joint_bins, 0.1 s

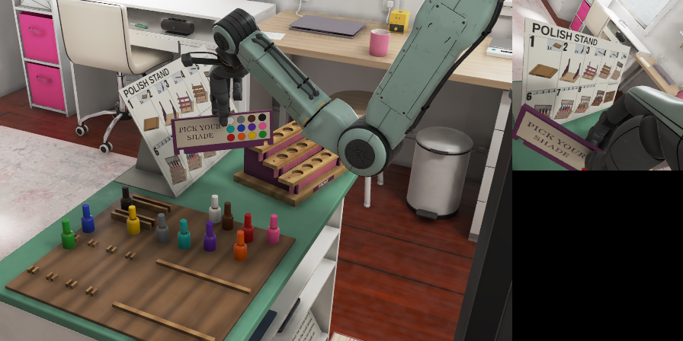R joints 36 15 109 -28 -99 39, 468 -377 242, -2 2 -100, 8 -100 -2, 1, tips 19 44 148, 31 64 150, 9 65 150, -13 52 68. Torso joints 706. Base. Camera 480 900 803, -6 -87 -48, -100 6 2

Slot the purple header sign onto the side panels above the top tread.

141 128 133 142 133 107 0 128 128 128 128 128 128 128 128 128 128 128 128 128 128 128 128
